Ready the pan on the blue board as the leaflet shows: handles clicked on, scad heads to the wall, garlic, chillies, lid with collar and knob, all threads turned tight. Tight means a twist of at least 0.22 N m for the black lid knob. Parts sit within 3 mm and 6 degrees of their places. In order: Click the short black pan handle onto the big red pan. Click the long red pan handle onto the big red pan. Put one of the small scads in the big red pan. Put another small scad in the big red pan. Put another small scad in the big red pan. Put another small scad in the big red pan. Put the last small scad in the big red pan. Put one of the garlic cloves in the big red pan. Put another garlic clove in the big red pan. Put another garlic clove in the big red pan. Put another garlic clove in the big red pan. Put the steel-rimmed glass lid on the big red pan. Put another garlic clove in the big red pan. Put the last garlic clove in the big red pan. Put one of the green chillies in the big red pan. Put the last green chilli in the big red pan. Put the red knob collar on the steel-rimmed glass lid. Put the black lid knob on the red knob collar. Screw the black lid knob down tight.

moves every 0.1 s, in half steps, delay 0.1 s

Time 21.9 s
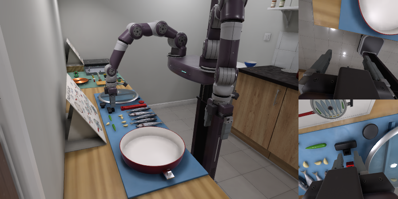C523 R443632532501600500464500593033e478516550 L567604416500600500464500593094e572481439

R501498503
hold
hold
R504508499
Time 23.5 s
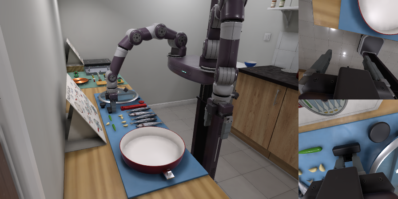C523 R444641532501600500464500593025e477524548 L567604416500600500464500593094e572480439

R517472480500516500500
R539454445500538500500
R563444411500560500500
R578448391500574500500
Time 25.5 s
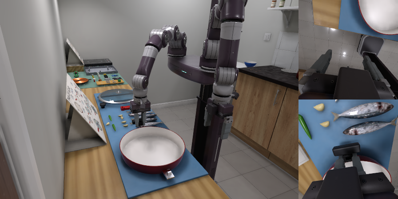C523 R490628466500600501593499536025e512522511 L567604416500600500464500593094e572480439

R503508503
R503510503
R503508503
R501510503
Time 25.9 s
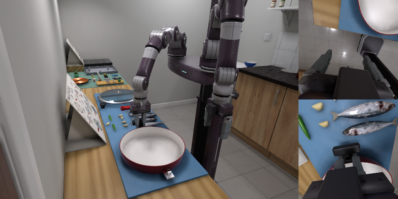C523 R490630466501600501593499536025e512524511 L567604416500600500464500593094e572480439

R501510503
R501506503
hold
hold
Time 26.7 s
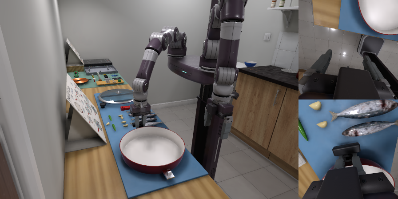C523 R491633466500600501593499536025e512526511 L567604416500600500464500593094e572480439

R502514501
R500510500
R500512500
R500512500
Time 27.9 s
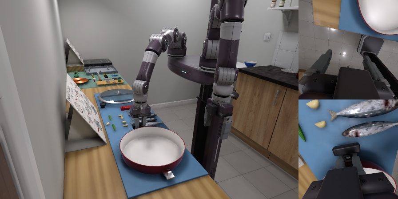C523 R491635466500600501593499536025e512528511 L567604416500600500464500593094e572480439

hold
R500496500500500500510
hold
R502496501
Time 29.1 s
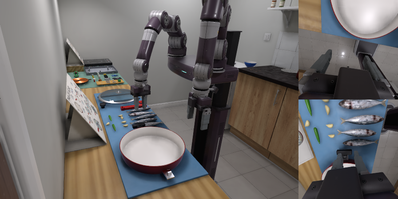C523 R490610485500600498585501552035e511500520 L550605435501600500464501593093e559478447

R500472649504460499500 L408524607502500501460
R498494649503460499500 L408530607502500501483
R496500648503460499500 L406528602
R497500651503460499500e469470568 L403522603
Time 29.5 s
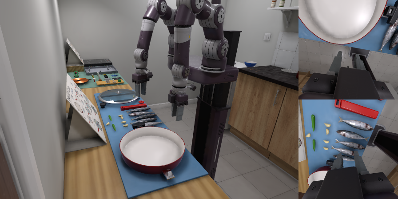C523 R489604515500600499567501575035e509484536 L532611457501600500464500593037e538482458

R500498649504460501500 L403520605
R501498652504460501500 L400522606
R500500649502460501500 L399524604
R499500647503460499500e473492596 L399524604e462534591
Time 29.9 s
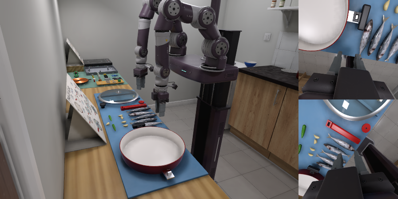C523 R488604545500600499543501590035e503479552 L513617478501600499464501593037e521489478

R498500649503460499500e489498610 L398526606502500501500
R501500652502460501500 L399524604
R502496650502460501500 L401522604
R502498648503458499500 L408528607
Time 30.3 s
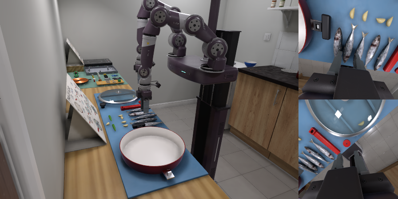C523 R487604575499600500516500599035e499477574 L493623500502600499464502593037e512496496

R495496644501460498500 L407530604e495568561
R493492645500460500500 L408530602
R493490645500460500500 L410528603
R492488647500460500500 L413528600
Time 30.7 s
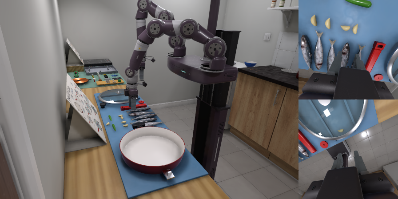C523 R487605605500600499487501599035e493478599 L474629521502600499464502593037e509510510

R491488636500464500500e590524546 L420526590e492554525
R497490600501474503500 L444520564
R509498568504480499500 L467516538
R508496532 L486506517
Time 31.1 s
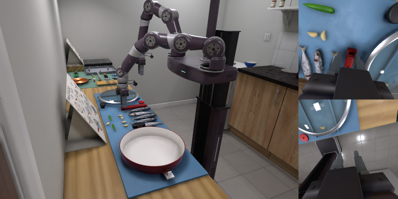C523 R485604628500600499466501594035e504480613 L460634537502600499464502593037e505526520

L494500504
hold
R502498501500500500500
hold
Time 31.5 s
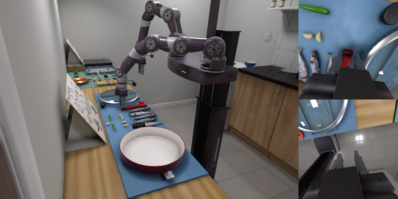C523 R485604630501600500464501593035e506481614 L458635538501600500464501593037e506530520

hold
R503498499 Le508512496
hold
L503498497
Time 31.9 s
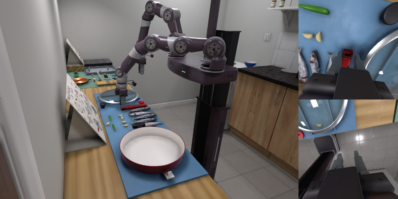C523 R485604630501600499464501593035e506481614 L458635538501600500464501593037e506529520

R503498497
L503498497
hold
hold
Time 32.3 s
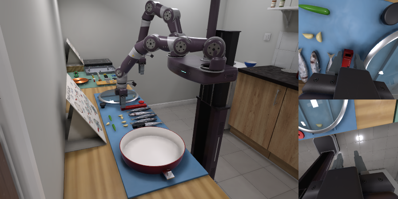C523 R485604630501600499464501593035e506481614 L458635538501600500464501593037e506529520

hold
L504506499
L506516500
L506524500
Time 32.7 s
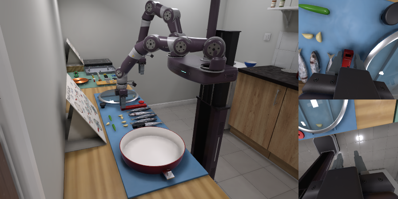C523 R485604630501600499464501593035e506481614 L459636538501600500464501593037e506530520

L504524501
L503516499
L503506499502500501478
L503500499
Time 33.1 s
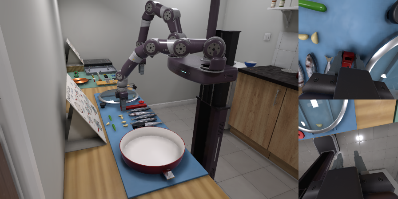C523 R485604630501600499464501593035e506481614 L459640538501600500464501593037e506534520

L503500499
hold
L503496497
L506474489500502500500
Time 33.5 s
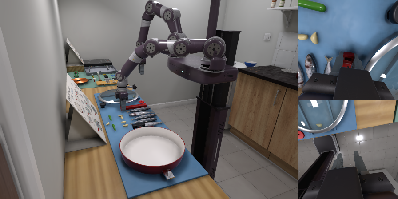C523 R485604630501600499464501593035e506481614 L459641538501600500464500593029e506534520

L512446475500508500500
L527422437500518500500
L544418397498530499500
L554442372499536497500
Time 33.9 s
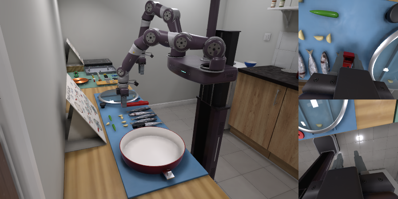C523 R485604630501600499464501593035e506481614 L462630530500600501473499596029e505521517

L559474364499540497500
L560494362499540497500
L560498360498540499500
L558498359498540499500
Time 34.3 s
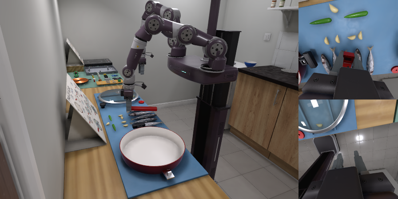C523 R485604630501600499464501593035e506481614 L473624502500600501501499600029e506505501

L558498361498540499500
L560498360496540499500
L560498360496540499500
L558498361498540499500
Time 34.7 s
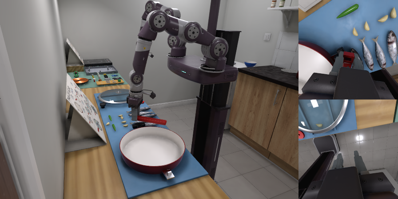C523 R485604630501600499464501593035e506481614 L485624474499600500530500595029e508501480

L558498359499540497500
L558498361499540497500
L560498360496540499500
L560498360496540499500
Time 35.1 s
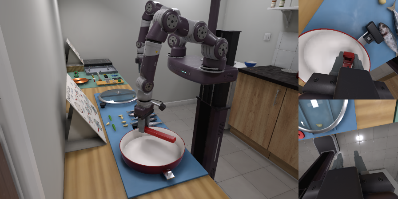C523 R485604630501600499464501593035e506481614 L496624446500600501556499583029e516501459

L560498360498542499500
L561498358498542499500
L558498361496540499500
L558498359497540497500
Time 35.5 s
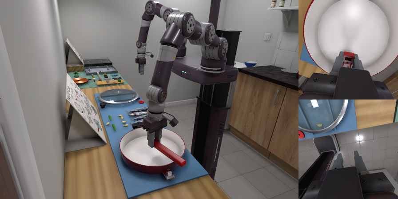C523 R485604630501600499464501593035e506481614 L507624417499600502578500563029e528503440

L559498364499538497500
L551500382498534499500
L541504406496528499500
L526510445496516499500
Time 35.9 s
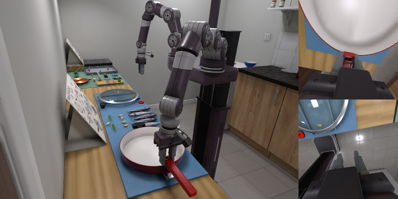C523 R485604630501600499464501593035e506481614 L518625392500600502591499540029e540511428

L512512477
L502508494
hold
L502498501
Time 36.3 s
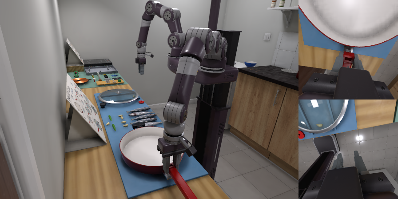C523 R485604630501600499464501593035e506481614 L520627387500600501593499536029e543516425

hold
hold
hold
hold
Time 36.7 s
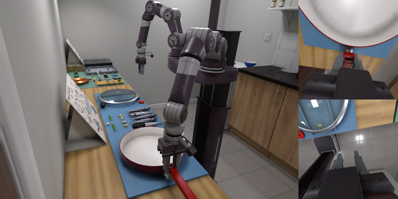C523 R485604630501600499464501593035e506481614 L520627387500600501593499536029e543516425

L499496502
hold
hold
hold
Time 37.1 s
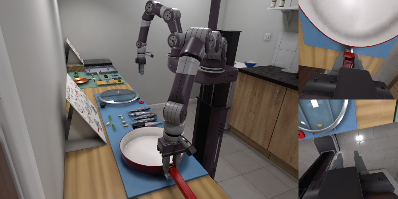C523 R485604630501600499464501593035e506481614 L520627387500600501593499536029e542516425

L501508503
L501514504501502498500
L501514504
L500508500500500500500
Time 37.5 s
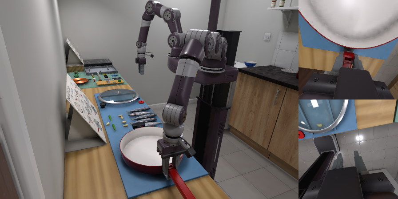C523 R485604630501600499464501593035e506481614 L519629387501600501593499536029e542518425

L502510501
L502510501
hold
L501502503
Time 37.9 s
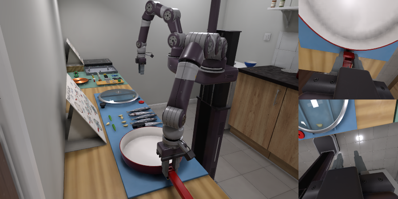C523 R485604630501600499464501593035e506481614 L519632387501600502593499536029e542520424

hold
hold
L501506503
L501514503
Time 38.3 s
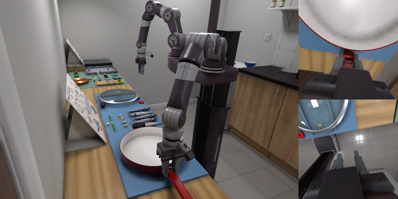C523 R485604630501600499464501593035e506481614 L519632387501600501593499536029e542520424

L502516501
L502514501
L501514503
L501516503
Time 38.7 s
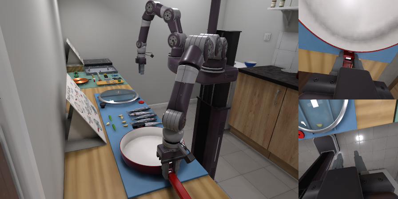C523 R486604630501600499464501593035e506481614 L520634387500600501593499536029e542523424

hold
hold
L501506503
L501498503
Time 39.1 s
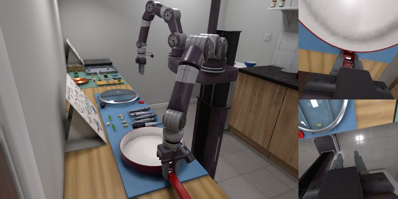C523 R486604630501600499464501593035e506481614 L520634387500600501593500536029e542523424

L501494503
hold
L501492503
hold
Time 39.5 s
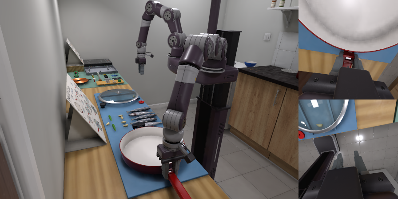C523 R485604629501600500464501593035e506481614 L520634387500600501593499536029e542522424

hold
L501496503501500498510
L501496504501500498509
L501498504
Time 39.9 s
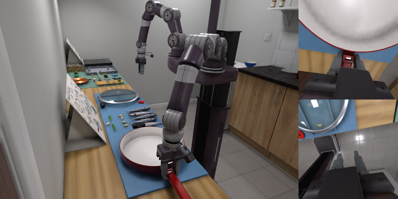C523 R485604630501600500464501593035e506481614 L519634387501600501593499536039e542522424

L501496503
L502486501
L502474501
L501460511500496500500
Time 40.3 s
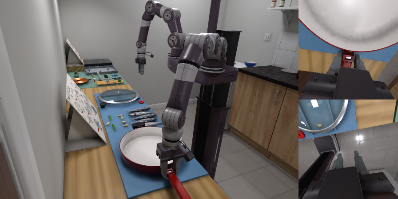C523 R485604630501600499464501593035e506481614 L519632387501600501593499536038e542521424

L497454528502492501500
L490466568502478501500
L486484609500466500500
L481494635500458500500
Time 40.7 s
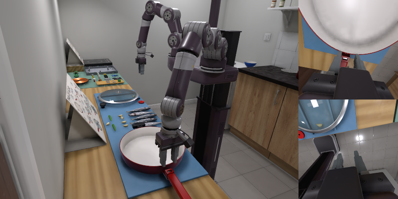C523 R486604630501600500464501593035e506481614 L518625396501600501589499546038e540511427

L481498635502458501500
L488498589502472501500
L496500537502488501500
L503500505
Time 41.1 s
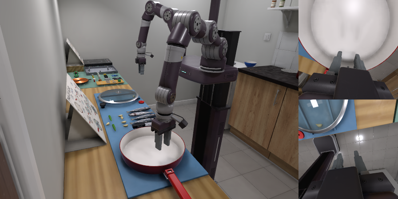C523 R485604630501600499464501593035e506481614 L515624418501600500576499565038e533502437

R503498497
hold
hold
hold
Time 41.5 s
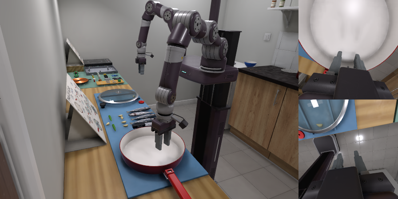C523 R485604630501600499464501593035e506481614 L515625418500600501575499566038e533502437

L500498513500496500494
L492500563500478500500
L483500616499462502500
L480498645499454502500
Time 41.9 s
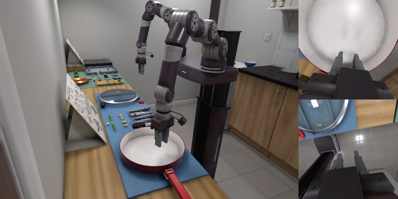C523 R486604629501600500464501593035e506481614 L514625426500600501569499573032e531501440

L481496649500454500500
L480498647500454500500
L480500645502452501500
L479498642503452499500
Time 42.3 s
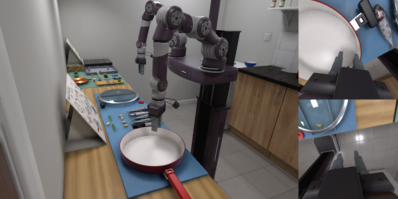C523 R485604630501600499464501593035e506481614 L510625457500600499541501591032e519498457

L475496641502454501500
L474502645504454501500
L476510646504452501500e501514626
L474518645504452501500e496524623
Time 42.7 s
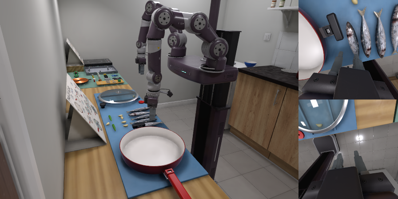C523 R485604630501600499464501593035e506481614 L506626486500600499508501600032e514498484

L474524645504454499500
L474526643504454499500
L477528629503458499500
L480520592502470501500
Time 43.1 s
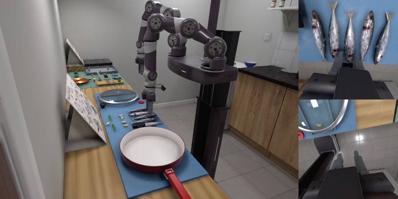C523 R485604630501600499464501593035e506481614 L502632515501600499475501597032e510504510

Re502502501 L487510553502484501500e584536508
Re504504499 L488502525e585528485
hold
hold
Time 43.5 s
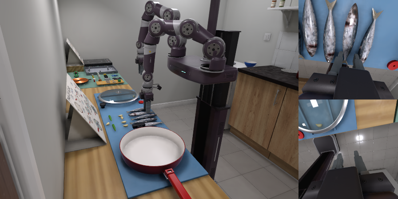C523 R485604630501600499464501593035e506481614 L499635526501600502465498594032e512510519

hold
L503500499
L500502500
L503510499
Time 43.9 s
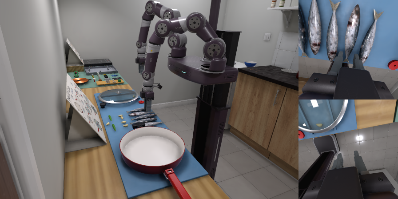C523 R485604630501600499464501593035e506481614 L499634525501600500465501594032e519510517

L507518498
L507526498500498500500
L504526499
L501518498
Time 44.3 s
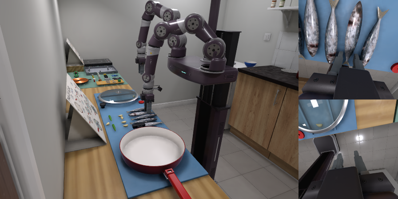C523 R485604630501600499464501593035e506481614 L500638525501600499464501593032e519513517

L501508498502500501482
hold
L503500499500500500500
hold
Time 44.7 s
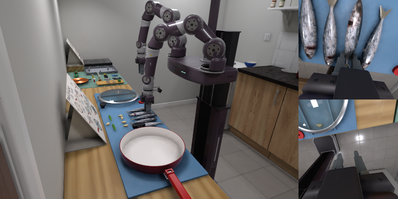C523 R485604630501600499464501593035e506481614 L500640525501600500464500593022e518516517

L503494497
L506472489500500500490
L507448473
L515424433
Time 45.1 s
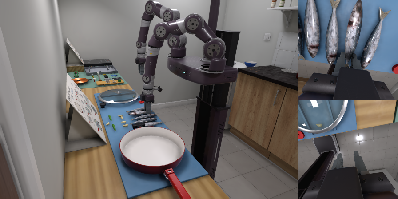C523 R485604630501600499464501593035e506481614 L500637524501600500464501593021e518514517

L524420394
L528444368
L529476358
L529496358
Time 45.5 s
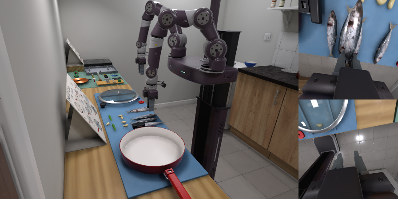C523 R486604630501600499464501593035e506481614 L504624502501600501464499593021e521499501

L530498356
L532500357
L532500357
L533502355
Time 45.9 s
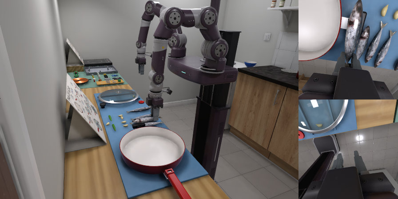C523 R485604630501600499464501593035e506481614 L510624473501600501464499593021e524498479

L531504352
L533514355
L533522355
L533528353
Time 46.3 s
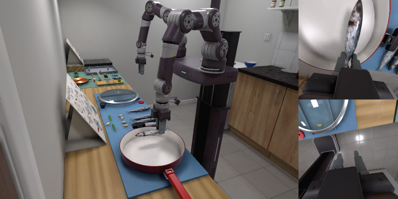C523 R485604630501600499464501593035e506481614 L515626444501600502464498593021e531501457

L531528361
L526530380
L522528406
L513520447
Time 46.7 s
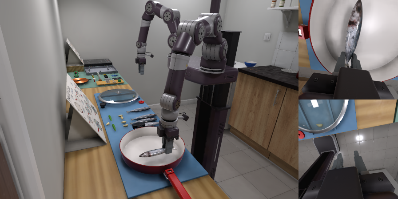C523 R485604630501600499464501593035e506481614 L521633418501600502464498593021e538510440

L506512481
hold
hold
hold
